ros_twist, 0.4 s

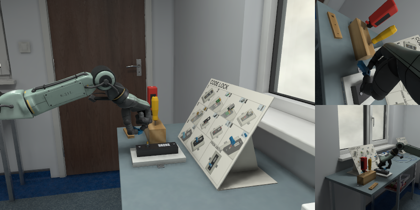R 549 -28 82, 14 -22 -97, 91 42 4, 9, tips 22 36 128, 24 74 130, 8 54 76, -14 52 68. Base. Camera 193 -800 398, 47 85 -24, 87 -49 -1

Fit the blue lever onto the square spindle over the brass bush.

twist: {linear: {x: 0.001, y: -0.076, z: 0.016}, angular: {x: -0.32, y: 0.08, z: -1.08}}
gripper: {position: 0.000}
thumb: {thumb_x: 0.000, thumb_y: 0.000, thumb_z: 0.000}
index: {index_x: 0.000, index_y: 0.000, index_z: 0.000}
middle: {middle_x: 0.000, middle_y: 0.000, middle_z: 0.000}
ring: {ring_x: 0.000, ring_y: 0.000, ring_z: 0.000}
cmd_vel: {linear: {x: 0.000, y: 0.000}, angular: {z: 0.000}}
